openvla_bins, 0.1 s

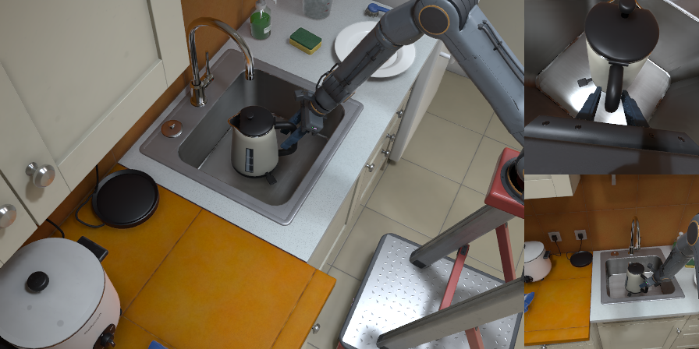R 73 -115 1686, -51 48 71, 1 -83 56, 48. Camera 2189, 1 -56 -83

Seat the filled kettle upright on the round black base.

125 130 131 128 128 128 95
